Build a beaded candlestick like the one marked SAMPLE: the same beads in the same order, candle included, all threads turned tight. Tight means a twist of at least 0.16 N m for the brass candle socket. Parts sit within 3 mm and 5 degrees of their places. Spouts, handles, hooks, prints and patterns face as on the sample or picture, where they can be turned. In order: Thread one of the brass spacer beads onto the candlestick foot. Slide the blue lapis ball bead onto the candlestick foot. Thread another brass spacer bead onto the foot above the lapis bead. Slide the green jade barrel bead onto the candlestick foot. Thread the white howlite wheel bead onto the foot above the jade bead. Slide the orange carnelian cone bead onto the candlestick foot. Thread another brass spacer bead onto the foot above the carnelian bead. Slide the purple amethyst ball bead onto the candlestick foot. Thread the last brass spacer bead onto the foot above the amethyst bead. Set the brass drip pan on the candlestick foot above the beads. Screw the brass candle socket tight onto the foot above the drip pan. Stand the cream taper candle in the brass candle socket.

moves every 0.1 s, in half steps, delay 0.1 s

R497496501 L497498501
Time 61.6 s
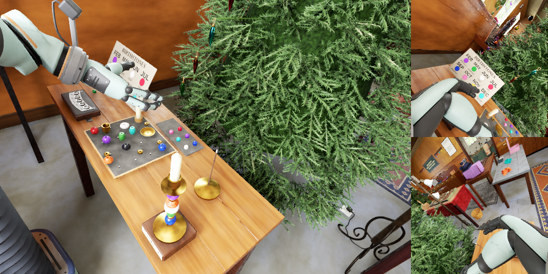C540 R478559359554530579568540438081t513490603i518589604m503590605e430511274 L372593439597518483490467406081t513510603i518411604m503411605e300631379

Le491502507
Le479504519
hold
R496496500
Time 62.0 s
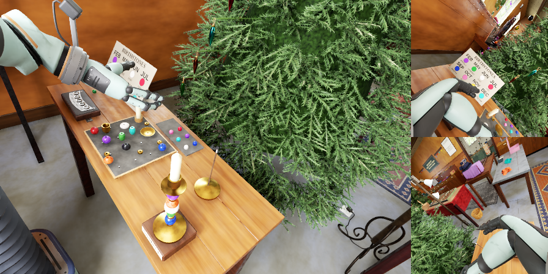C540 R478559360554530579568540438081t513490603i518589604m503590605e430511274 L372593440597518483490467406081t513510603i518411604m503411605e298631381

hold
hold
hold
B501495499
B503486497
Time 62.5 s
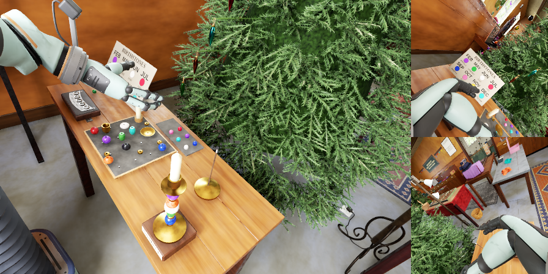C540 R478559359554530579568540438081t513490603i518589604m503590605e430511274 L372593439597518483490467406081t513510603i518411604m503411605e298631381

B505476494
L509496493 B506467492
B508459490
B510451488
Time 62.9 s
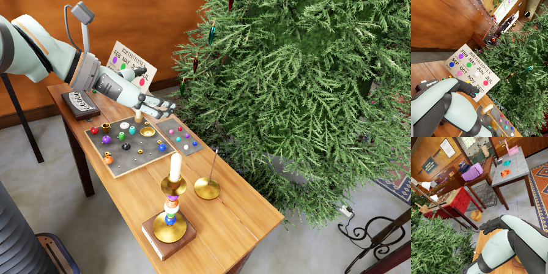C540 R490559349556530577566540437081t513490603i518589604m503590605e441511264 L386593432597517481487467407081t513510603i518411604m503411605e311631375

B511445487
B511441486
B512437484
B512434484
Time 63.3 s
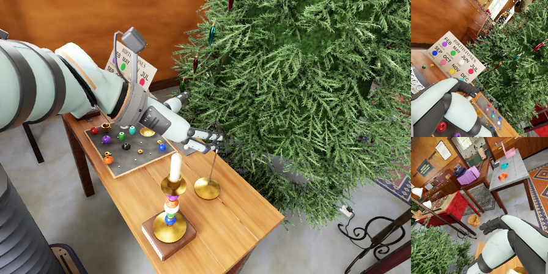C540 R514559329559530575564540434081t513490603i518589604m503590605e460511247 L413593416596518477483467407081t513510603i518411604m503411605e335631363

B512433484
B512434484
B512436484
B512439485
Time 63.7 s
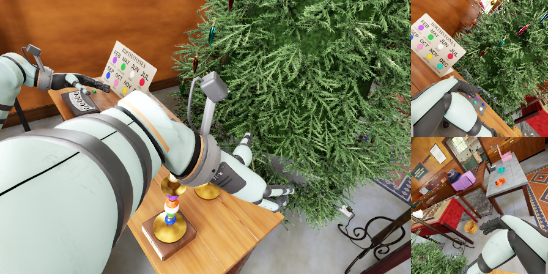C540 R539559304563530572560540431081t513490603i518589604m503590605e480511225 L443593396594518472479467408081t513510603i518411604m503411605e362631348

B511443486
B510449488
B509456489
B507463491
